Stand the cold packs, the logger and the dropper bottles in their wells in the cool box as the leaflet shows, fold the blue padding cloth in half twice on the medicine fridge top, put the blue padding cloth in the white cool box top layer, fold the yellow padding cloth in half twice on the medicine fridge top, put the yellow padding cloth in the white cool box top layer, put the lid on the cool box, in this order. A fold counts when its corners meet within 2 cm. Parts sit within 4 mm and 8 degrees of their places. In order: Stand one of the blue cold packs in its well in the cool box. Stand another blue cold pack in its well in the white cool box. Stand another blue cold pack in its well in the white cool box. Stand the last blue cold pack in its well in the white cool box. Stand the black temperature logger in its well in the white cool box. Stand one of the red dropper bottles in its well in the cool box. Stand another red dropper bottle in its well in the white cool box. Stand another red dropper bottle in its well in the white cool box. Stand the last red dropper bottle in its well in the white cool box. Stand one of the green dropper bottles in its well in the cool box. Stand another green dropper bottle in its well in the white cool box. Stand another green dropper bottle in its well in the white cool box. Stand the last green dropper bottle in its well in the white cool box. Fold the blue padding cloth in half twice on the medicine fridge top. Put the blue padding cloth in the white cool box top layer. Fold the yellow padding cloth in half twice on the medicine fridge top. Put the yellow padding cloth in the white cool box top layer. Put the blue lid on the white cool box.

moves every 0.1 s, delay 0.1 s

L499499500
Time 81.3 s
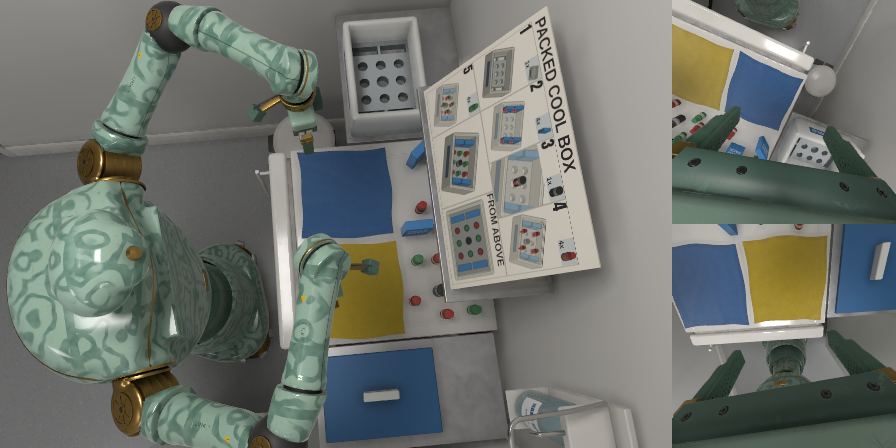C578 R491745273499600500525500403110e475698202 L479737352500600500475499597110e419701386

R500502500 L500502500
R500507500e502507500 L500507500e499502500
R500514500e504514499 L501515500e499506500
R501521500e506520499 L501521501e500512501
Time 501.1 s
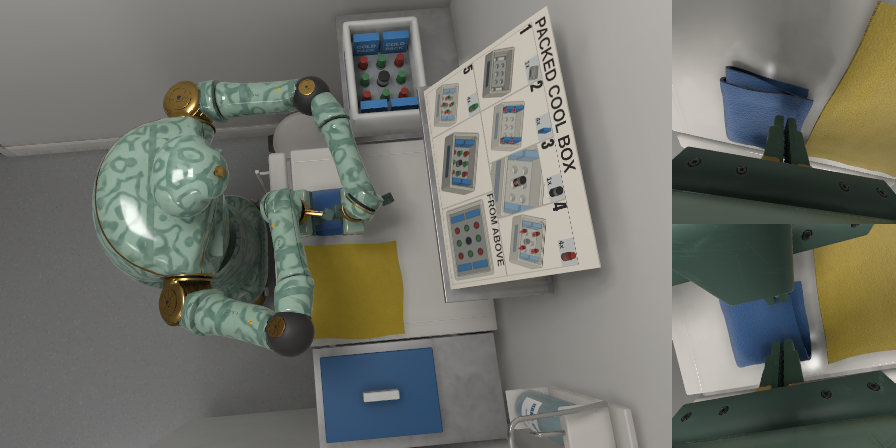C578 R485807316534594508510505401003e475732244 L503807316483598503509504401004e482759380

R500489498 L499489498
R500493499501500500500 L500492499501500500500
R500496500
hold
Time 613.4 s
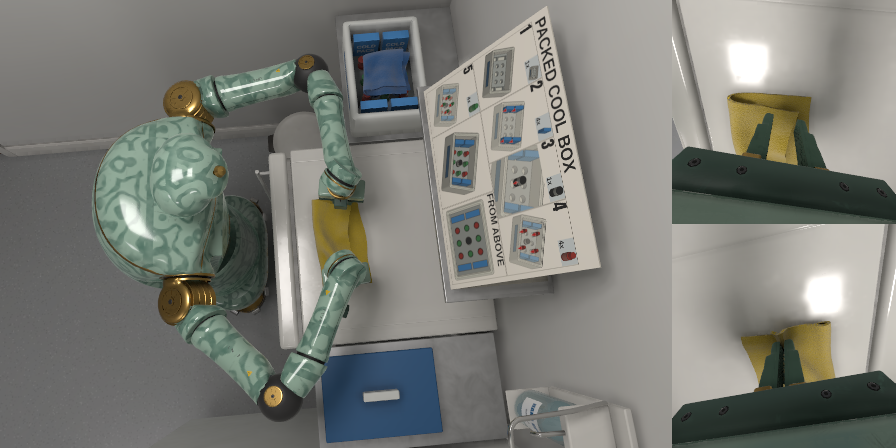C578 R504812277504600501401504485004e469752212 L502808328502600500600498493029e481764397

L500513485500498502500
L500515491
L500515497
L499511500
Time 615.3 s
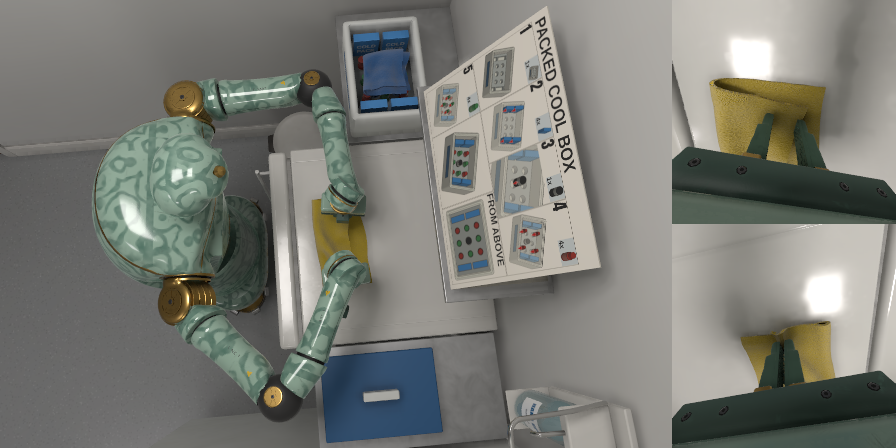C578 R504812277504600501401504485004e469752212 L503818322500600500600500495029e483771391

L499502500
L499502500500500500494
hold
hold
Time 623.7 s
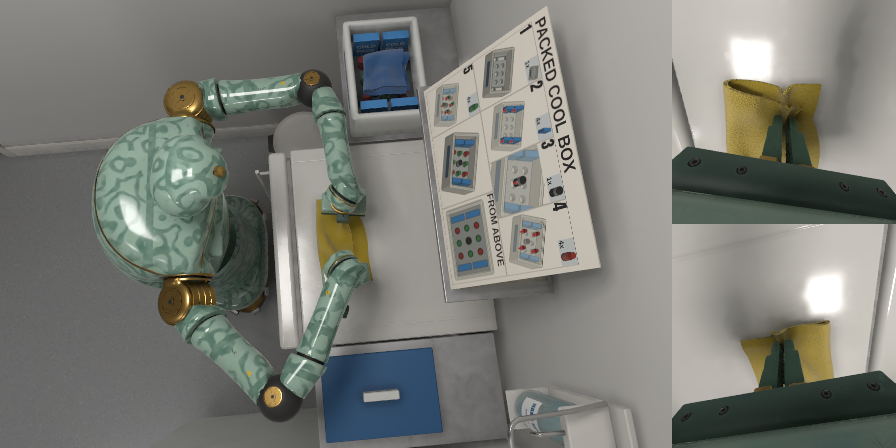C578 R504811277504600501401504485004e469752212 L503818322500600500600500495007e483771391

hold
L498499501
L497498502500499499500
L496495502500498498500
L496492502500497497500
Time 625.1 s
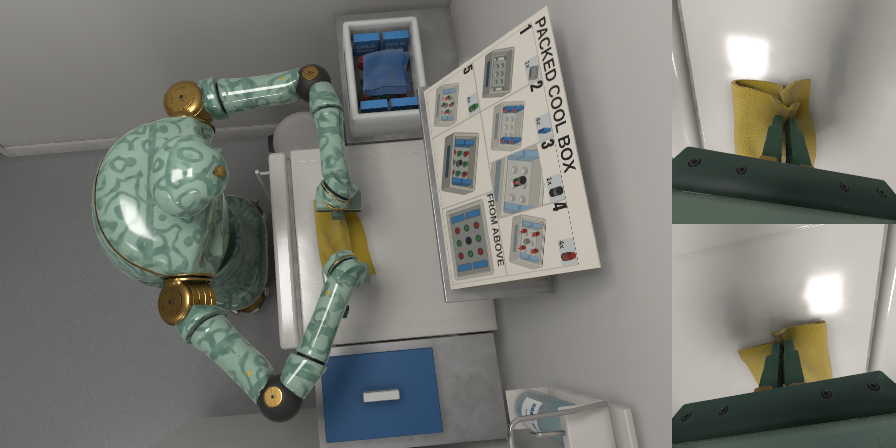C578 R504811277504600501401504485004e469752212 L500814324504600500600496500007e483768393

L502497500500500501500
L502495501500500502500
L502493501500500502500
L502491501500500502500
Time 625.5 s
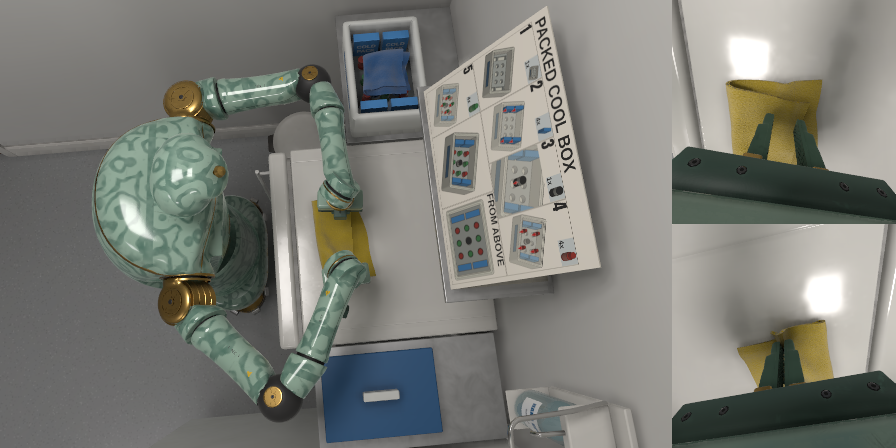C578 R504811277504600501401504485004e469752212 L501813324502600500600498500028e483767392

hold
hold
hold
hold
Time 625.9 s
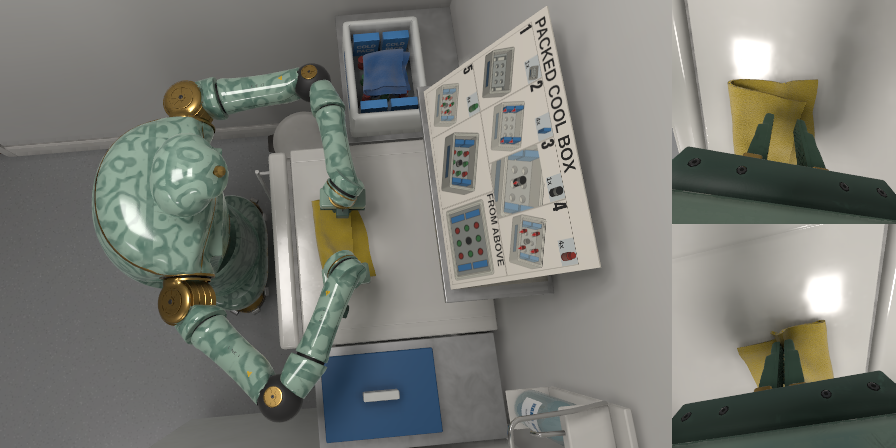C578 R504811277504600501401504485004e469752212 L502810324500600500600500500028e482766392

L501505500500500500497
L503512501
L504515501
L503513501499499500500
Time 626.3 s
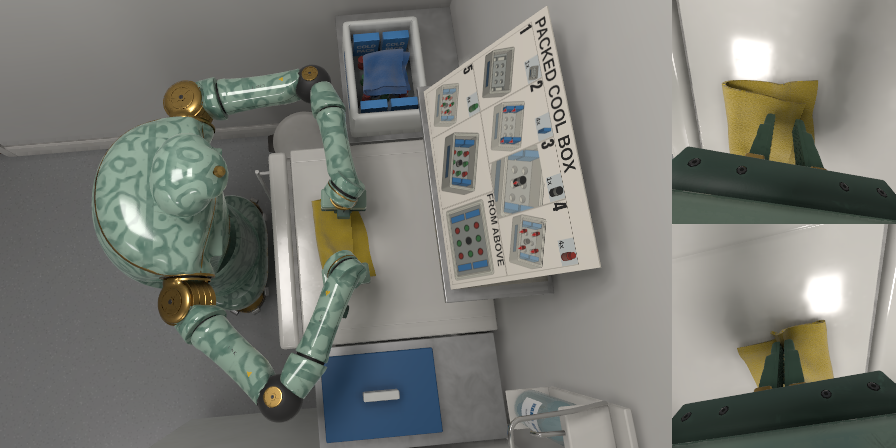C578 R504811277504600501401504485004e469752212 L503813324500600501600500500025e483767392

L501508501
L500503500500500500500
hold
hold
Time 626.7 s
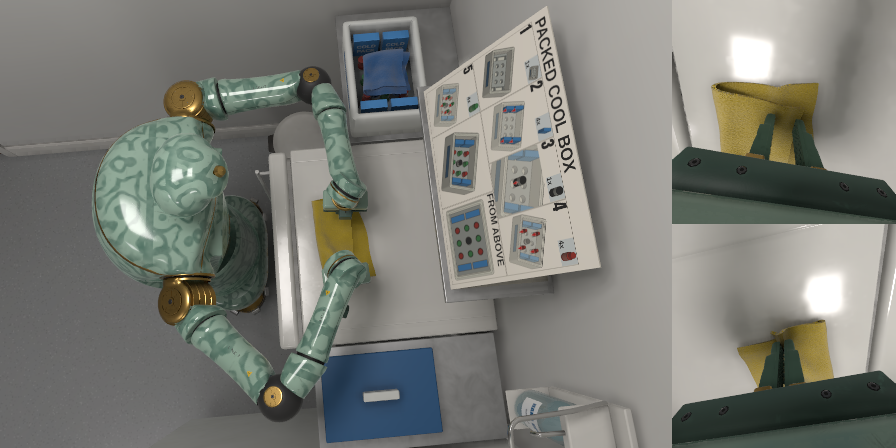C578 R504811277504600501401504485004e469752212 L504817324500600500600500501025e483770393

hold
L500500500
L500501500
L499502500
L499502501
L499502501
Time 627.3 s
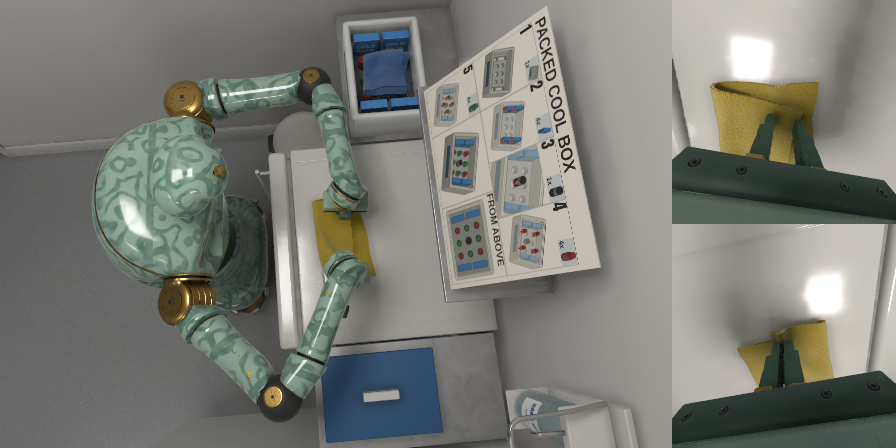C578 R504811277504600501401504485004e469752212 L504817324500600500600500501025e483770393

hold
L499501500
L499502500
hold
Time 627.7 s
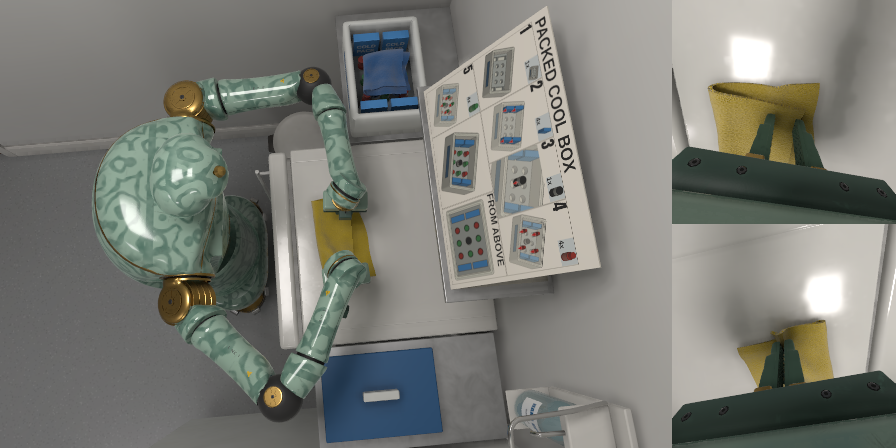C578 R504811277504600501401504485004e469752212 L504818325500600500600500501025e483771393

L500501500500500500492
L500501500
hold
L499501500
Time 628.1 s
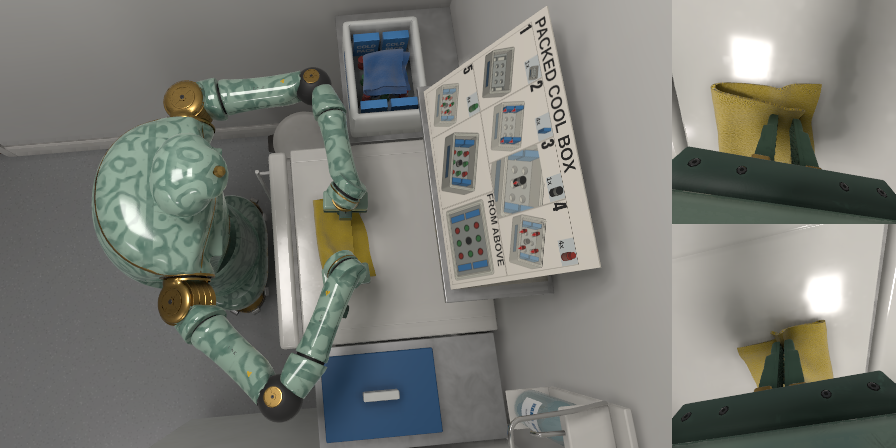C578 R504811277504600501401504485004e469752212 L504819325500600500600500501017e483771393

L499501500500500500496
hold
hold
L500502500
L500502500500500500493
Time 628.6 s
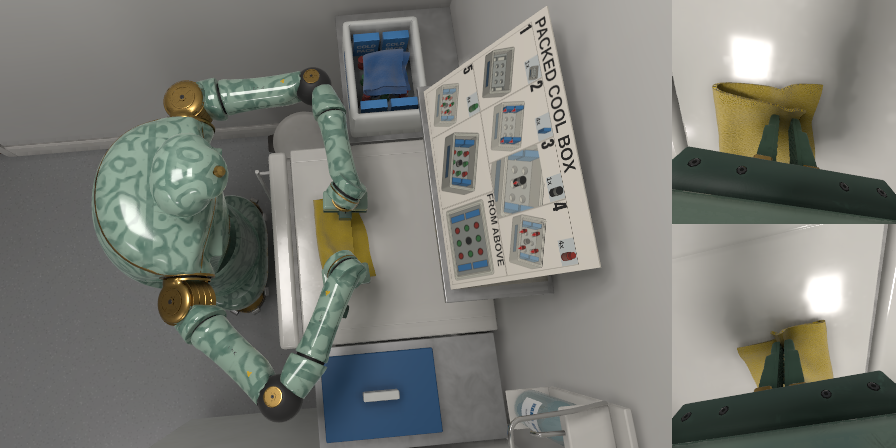C578 R504811277504600501401504485004e469752212 L504819324500600500600500501014e483771393

L499501500500500500493
hold
hold
hold
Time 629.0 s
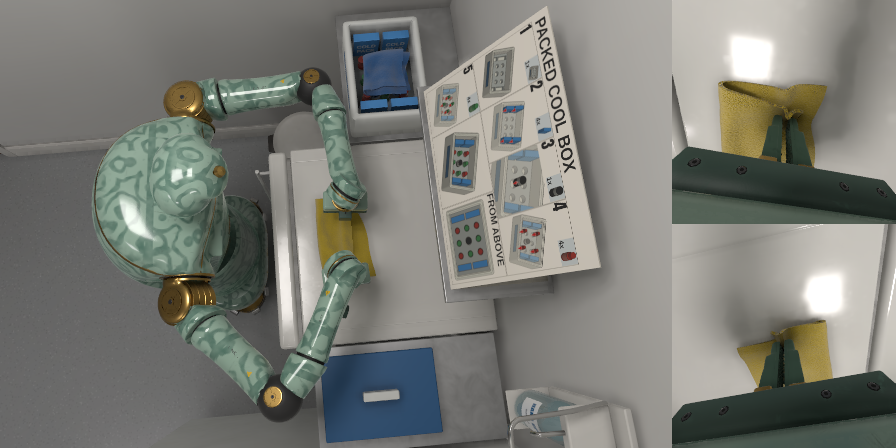C578 R504811277504600501401504485004e469752212 L504819324500600500600500501007e483771393

hold
hold
hold
hold
hold
hold
hold
hold
hold
hold
hold
hold
hold
hold
L500502501
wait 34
L499498500500500500497
L498496500
L497495501
L498495501
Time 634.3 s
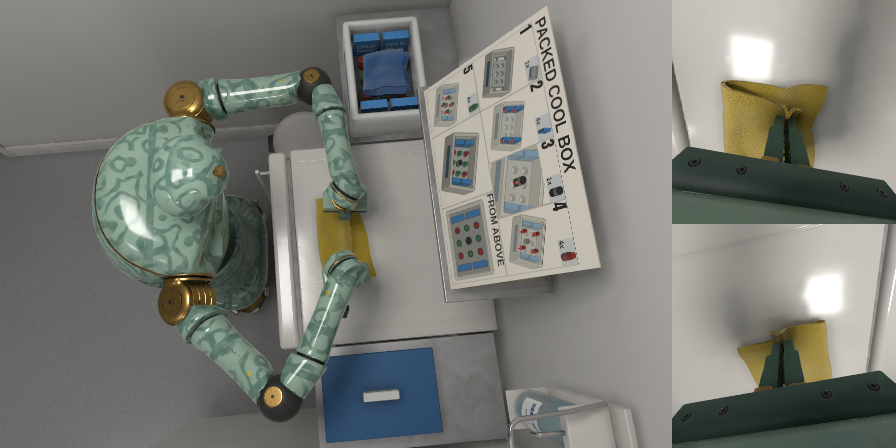C578 R504811277504600501401504485004e469752212 L503818324500600500600500501004e483771393

L499496500
L499498500500500500497
hold
hold
R499496500 L499494501501499499500
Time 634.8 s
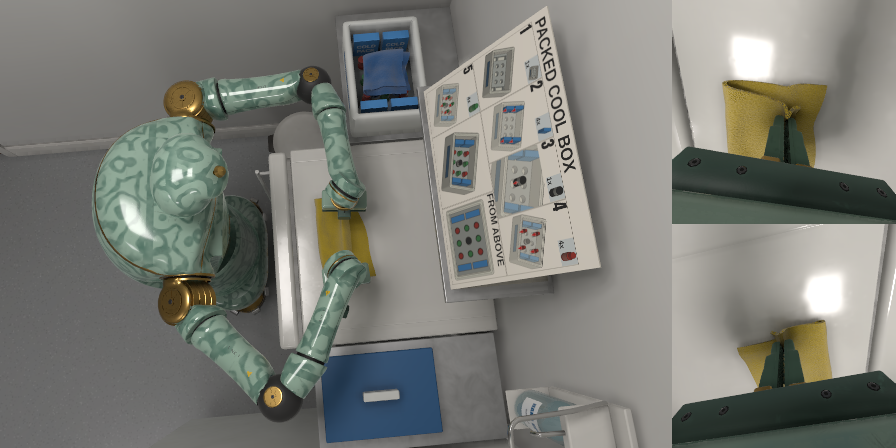C578 R504811277504600501401504485004e469752212 L503817325500600500600500501004e483770393

R500492501499501500500 L498488503501498498500
R500488502 L497481506500498498500
R501485504500501500500 L497477509500497498500
R501482506500501500500 L498476510500497498500
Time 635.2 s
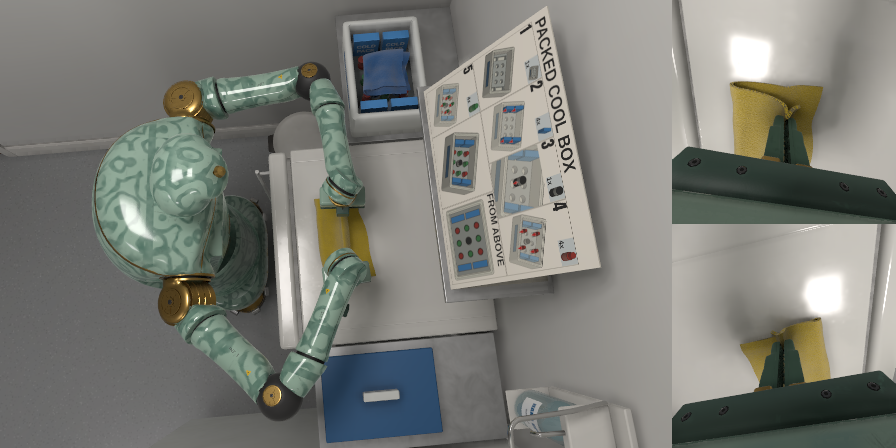C578 R505808277504600500401504486004e469750212 L502811326502600500600498503004e482767394

R502481508500502500500 L498476510501498498500
R503480510500502499500 L500476513501498498500
R503479511500501498500 L503477514500499498500
R503478512500501498500 L503478514500499498500
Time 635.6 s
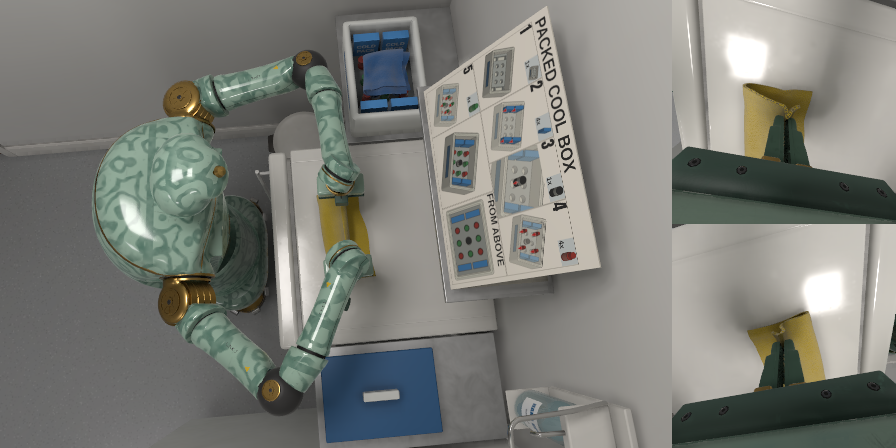C578 R506800281505600501401505488004e470747215 L502801331505600500600495507004e481760398

R503478513500501498500 L503478514501499498500
R503478512499501498500 L503477514501499498500
R503479512499501498500 L503477514501499498500
R504479512500501497500 L503477514501499498500
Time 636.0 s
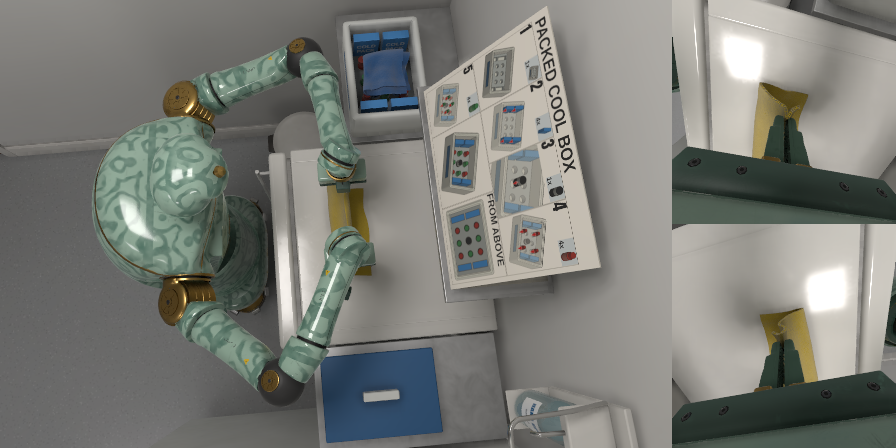C578 R507791286507600500401507489004e471742221 L504792336508600500599492508004e478754402

R504479512 L503478514501499498500
R504478512500501498500 L504478513500499498500
R505477512500501498500 L504477513
R505477512 L505477513501500499500
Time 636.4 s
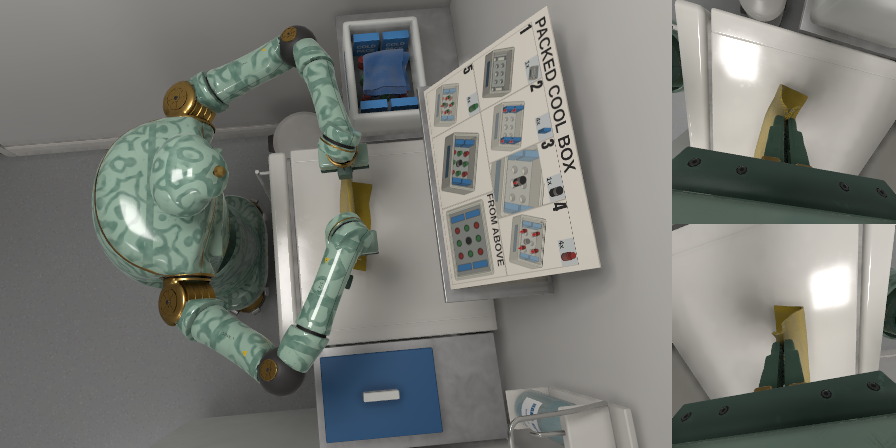C578 R509782292510600501401510490004e471737226 L505782342511599500599489509004e475748406

R505477512500501498500 L505477513501500499500
R505477512 L505477513501500498500
R505476512 L505477513
R505477511500500499500 L505477512
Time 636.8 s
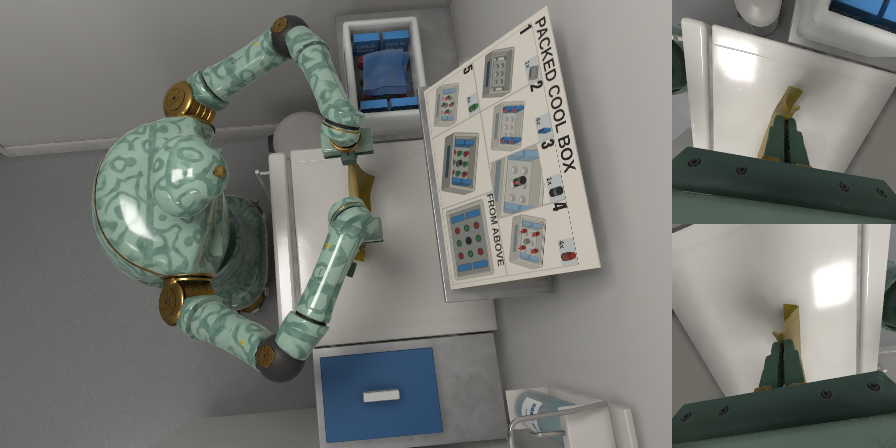C578 R511773297511599501401511491004e471732233 L508773347512599501599488509004e471742408

R506478511500500498500 L505478512500499499500
R505479510 L505479511
R504482509 L504482510501500498500
R503487506 L502487507
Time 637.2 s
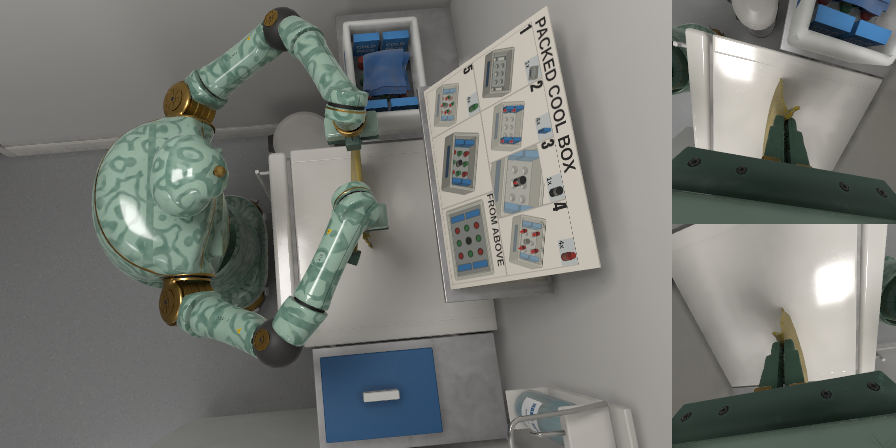C578 R513764302512599501401513490004e470727240 L510764352513599501599487509004e468736409

R503491503499500499500 L501491504
R501495501 L501495502
R500498500
hold
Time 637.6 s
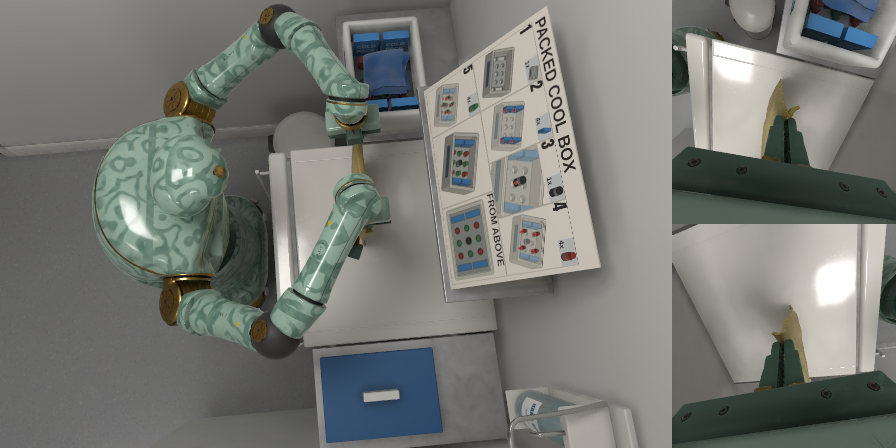C578 R514761304513599501401513490004e470725243 L511761354514599501599486509004e466733408

hold
hold
hold
hold
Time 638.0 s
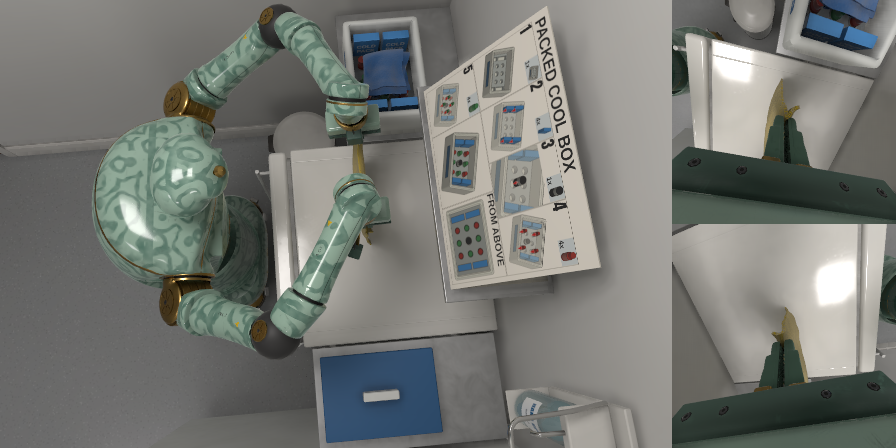C578 R514761304513599501401513490004e470725243 L511761354514599502599486509004e466733408

hold
hold
hold
hold
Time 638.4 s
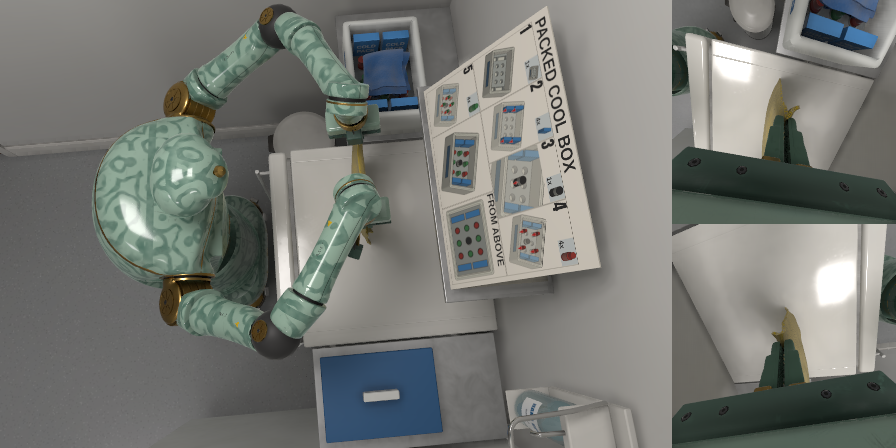C578 R514761304513599501401513490004e470725243 L511761354514599502599486509004e466733408

hold
hold
hold
hold
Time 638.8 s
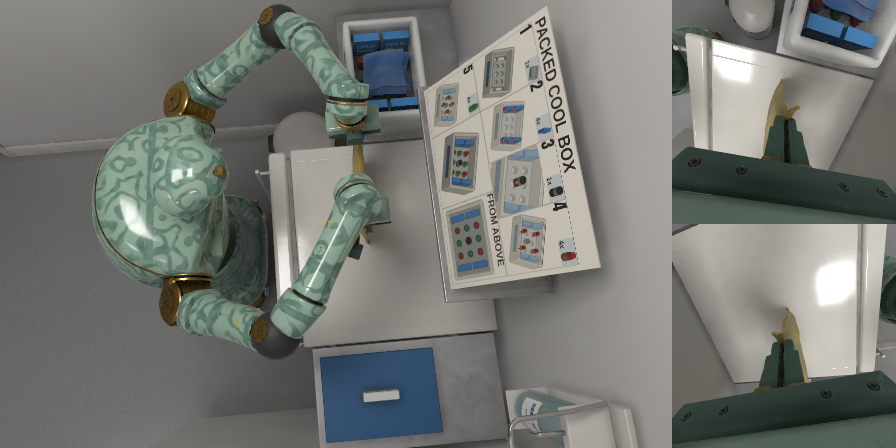C578 R514761304513599501401513490004e470725243 L511761354514599502599486509004e466733408

hold
hold
hold
hold
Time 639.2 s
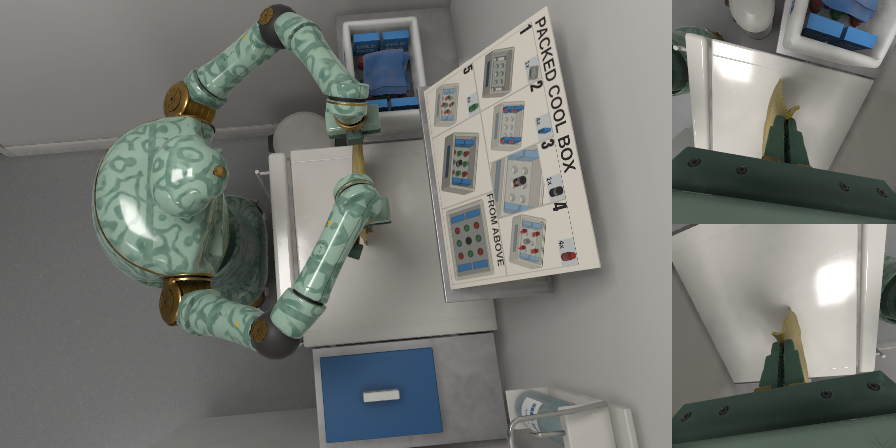C578 R514761304513599501401513490004e470725243 L511761354514599502599486509004e466733408

hold
hold
hold
hold
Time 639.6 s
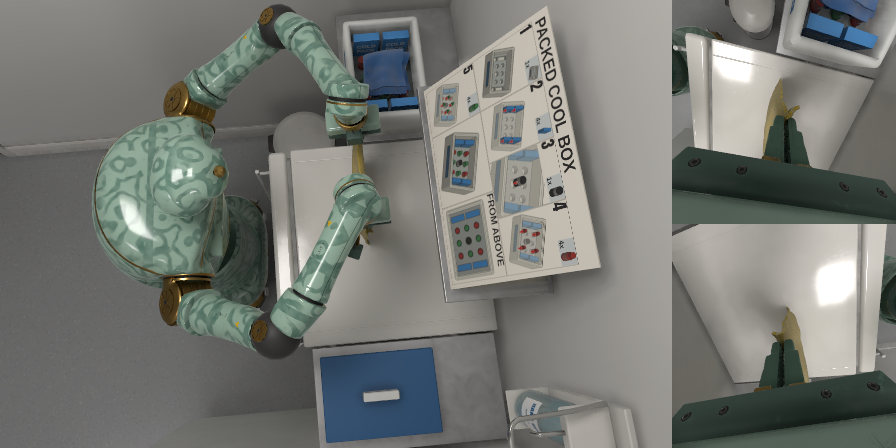C578 R514761304513599501401513490004e470725243 L511761354514599502599486509004e466733408

hold
hold
R497503500 L497504500
R495508500501500499500 L494509500
R492513501 L491514501
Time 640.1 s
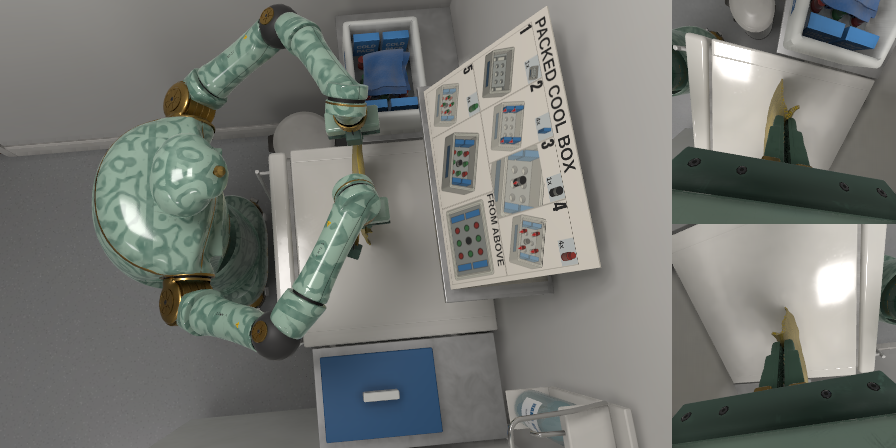C578 R513762304513599501401513490004e470725243 L510762354514599502599486509004e466734409

R489516501 L489517500
R487518500 L487518500500499501500
R486517499 L486518500
R485517499500501501500 L485517499500500501500
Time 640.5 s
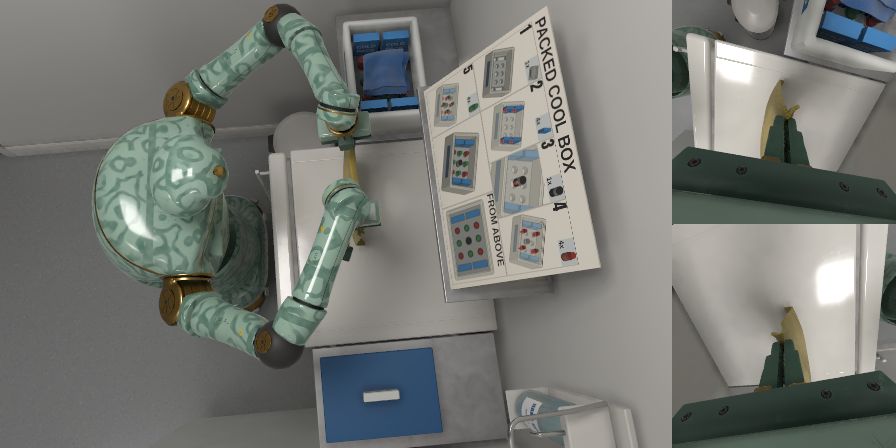C578 R509769304514599501401514490004e471728239 L505769353514599502599486510004e467738412

R485517499 L485517499
R485517499500500501500 L485517499500500502500
R485517499 L486516500
R485517499500500502500 L485517500
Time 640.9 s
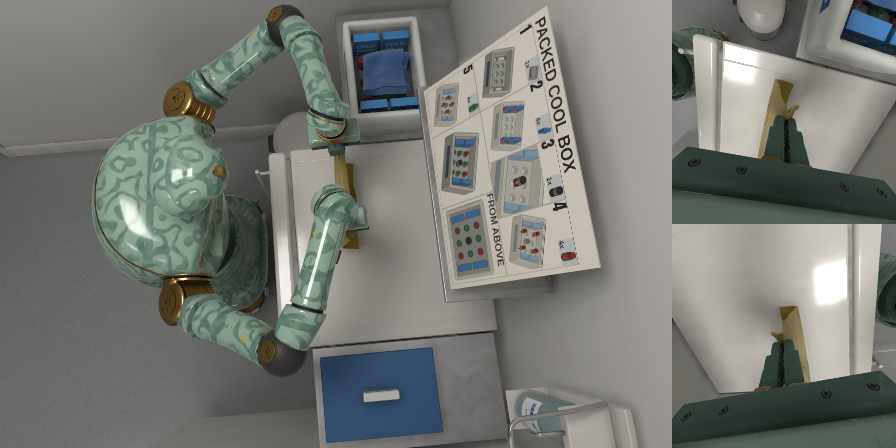C578 R503776303513599501401513491004e472731235 L499777353512599501599488510004e468743416

R485517499 L485517499500500501500
R485517499 L485517499
R485516498500500501500 L485517499500500502500
R485517499500500502500 L485516499
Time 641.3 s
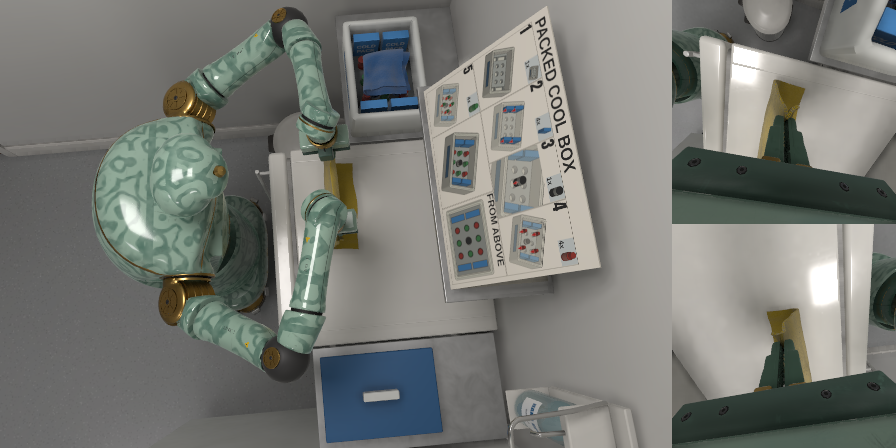C578 R497784303512599501401512491004e473735232 L493784352511599501599489510004e469749418

R485517499 L485516499500500502500
R485517499500500502500 L485517500500500502500
R484516499500500502500 L484517500500500502500
R484516499500500502500 L484516499500500502500
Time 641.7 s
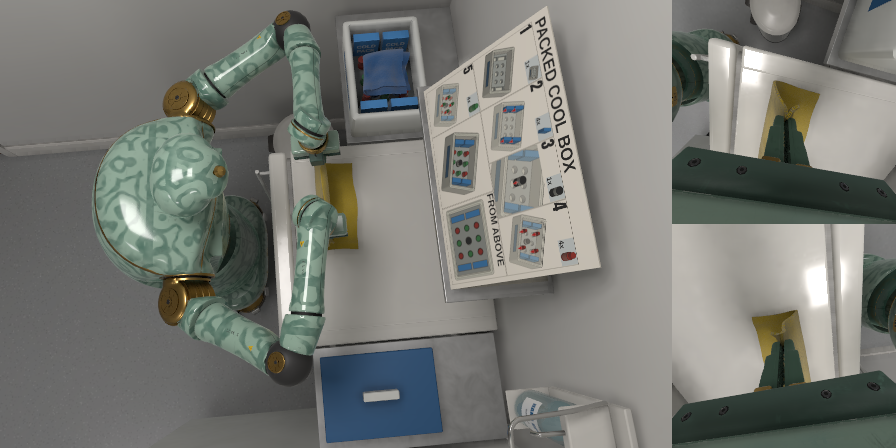C578 R491791302509600501401509490004e475739230 L487792352509600501599491510004e470754419

R484516499500500502500 L485516499
R486515498 L486515499500500501500
R488513499 L488513500500500502500
R491509499500500501500 L491509500
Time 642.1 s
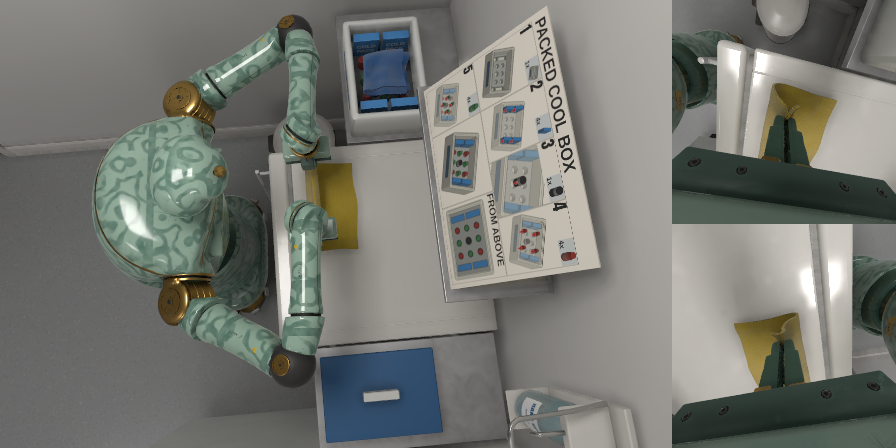C578 R485798302507600501401507490004e476742229 L481798351507600500599493510004e471759420

R494505499 L494506500
R497503499
L498500500
R499499500
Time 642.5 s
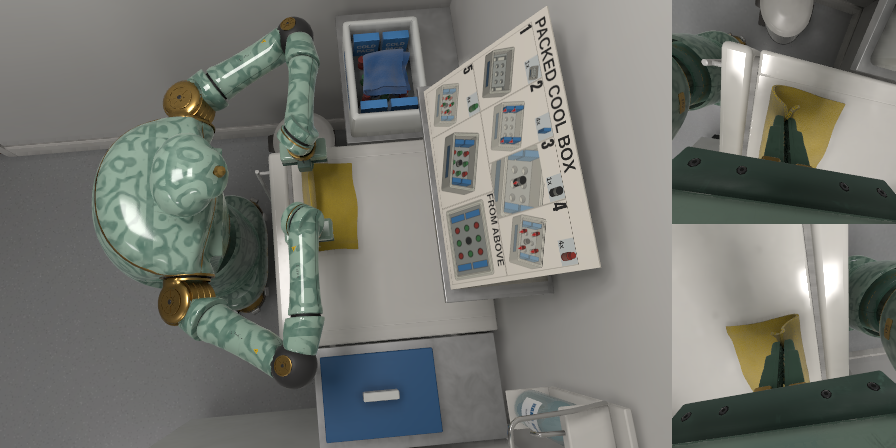C578 R483800301506600501401506490004e477744228 L480801351506600500599494510004e472761421

R499499500
hold
R500500500 L501500500
R503501500500501498500 L504501500500500498500
R506502500500501496500 L507503500501500496500
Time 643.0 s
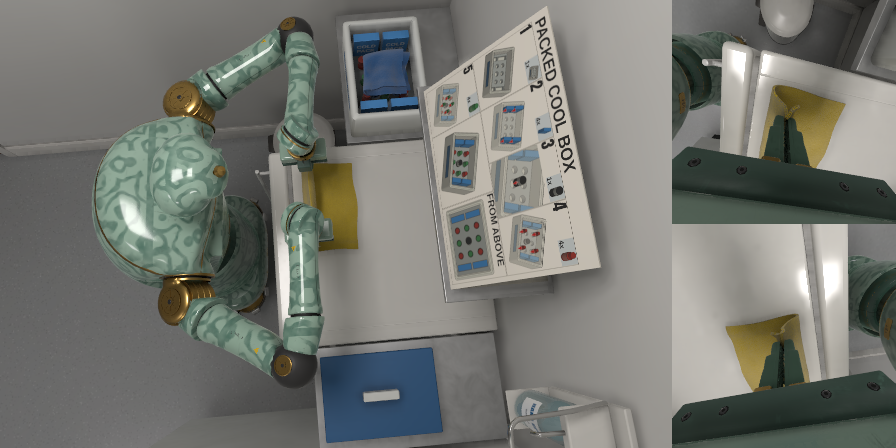C578 R483800301506600501401506490004e477744228 L480801351506600500599494510004e472761421

R509504500500500494500 L511505500501500493500
R511505501500500492500 L514506500501500492500
R512507500500500491500 L514507500500500491500
R512508500501500491500 L514508500500500491500
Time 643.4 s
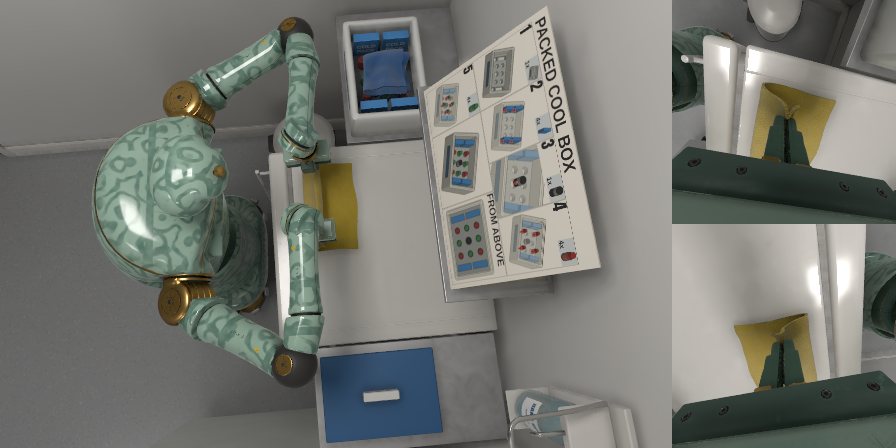C578 R487802302514599501401514491004e477744229 L484803351514599502599486509004e472761420

R512509499501500491500 L513509500501500491500
R512509499501500491500 L513510500501500491500
R512509500501500492500 L513509500501500491500
R512508500501500492500 L513509500501500491500
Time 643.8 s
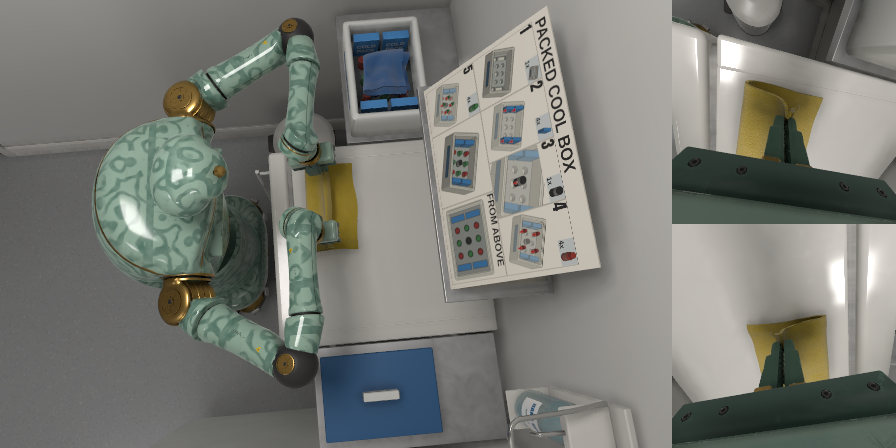C578 R492806302526596502404526491004e477745228 L490807351526597503596474509003e472763421

R511509500500500491500 L512509500500500491500
R510509499500500492500 L511510500500500492500
R508508500501500493500 L510508500500500493500
R507507500501500494500 L508507500501500494500
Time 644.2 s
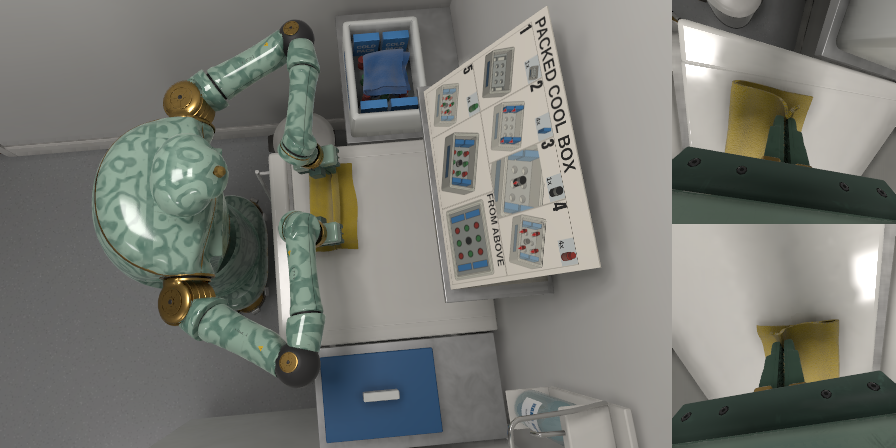C578 R497810302537593503408537491004e478747228 L495811351537593503592463509003e472765421

R505505500500500495500 L505505500501500496500
R503503500 L503503500500500497500
hold
L500500500
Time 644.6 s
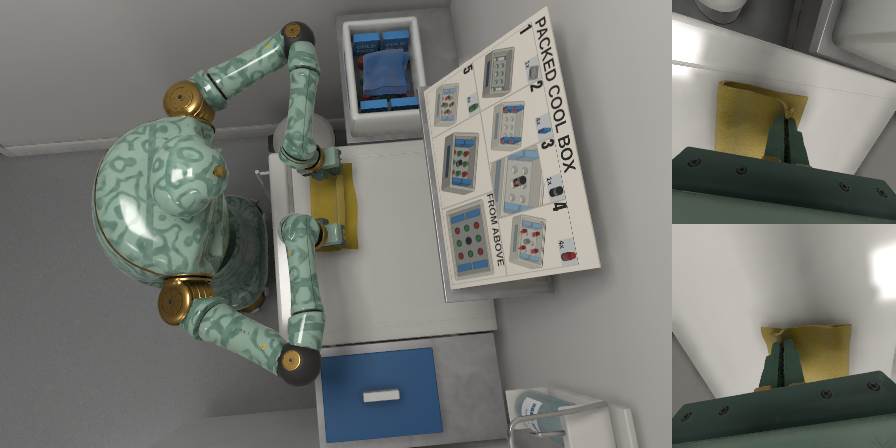C578 R500813302543590504410543492004e479748229 L498813351543590504590457509003e472766421

R499499500500500499500
hold
hold
R502500499
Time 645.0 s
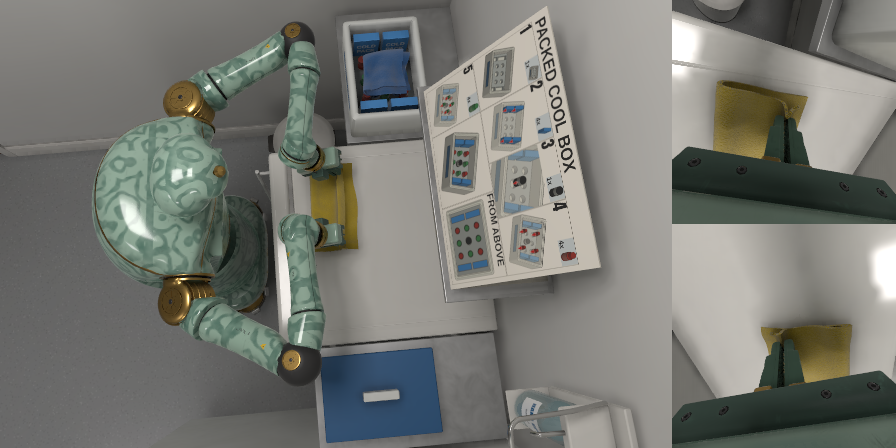C578 R500813302543590504410544492004e479748229 L498814351543590504590456509003e472766421

R504500499 L499499500501500500500
R504500500501500499500
R502499500501500500534 L500498500500500500535
R503497500 L503497501
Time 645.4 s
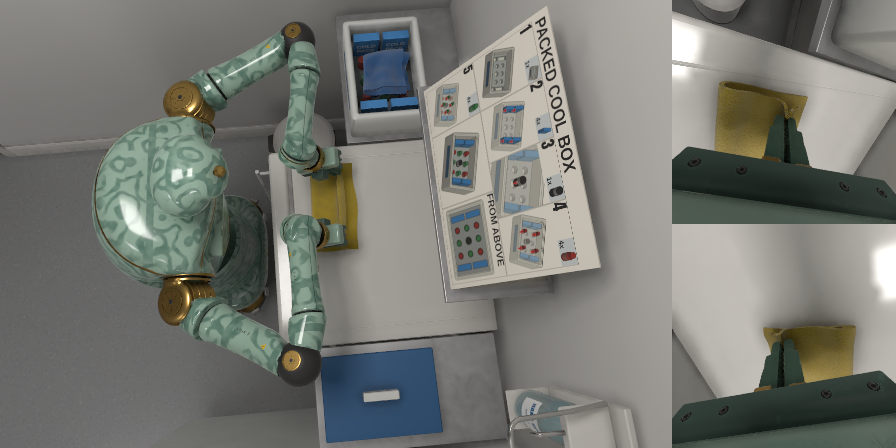C578 R501813302543590504410544492004e479749228 L498813351543590505590456508003e472766420

R506496501 L506496501
R508495501 L508495501
R508493500 L508493500
R507491500499500503500 L507491500500500503500
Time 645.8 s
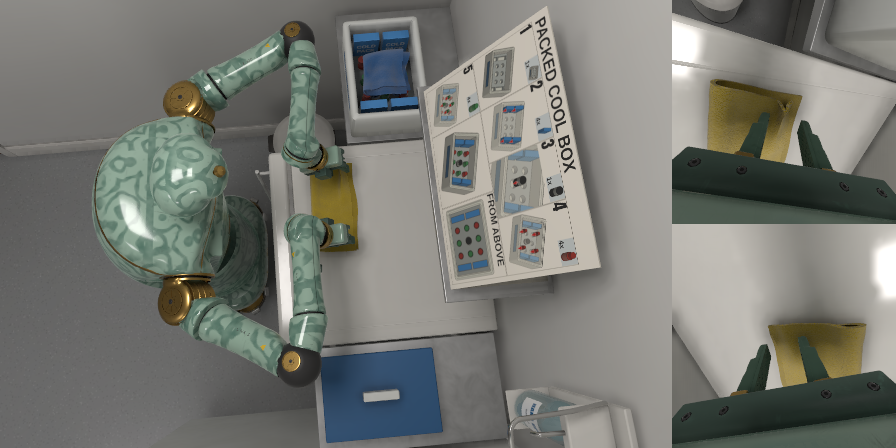C578 R503812302543590505410543492038e479748228 L500812351543590504590457509038e472765421

R505488500499500508500 L505488500500500508500
R503486500499500513500 L503485500499500513500
R502484500499500515500 L501484500499500516500
R500489500499500511500 L500489500499500511500
